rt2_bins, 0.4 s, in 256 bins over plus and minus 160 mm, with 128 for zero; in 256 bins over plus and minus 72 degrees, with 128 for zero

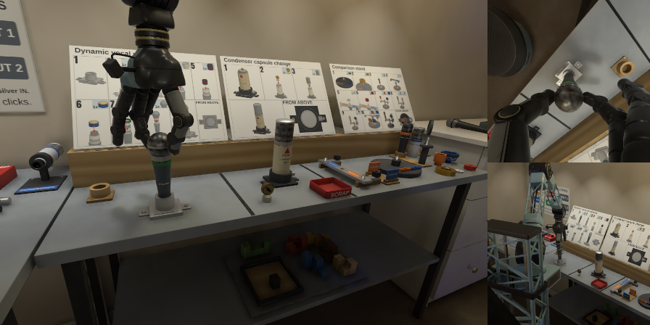R 694 183 165, 0 0 -100, 93 37 0, 46, tips 0 -36 176, 30 94 176, 0 34 178, -30 100 175. Camera 208 376 293, 71 -62 -33, -65 -76 3

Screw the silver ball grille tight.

0 128 128 128 128 128 51 203 128 128 128 128 128 128 128 128 128 128 128 128
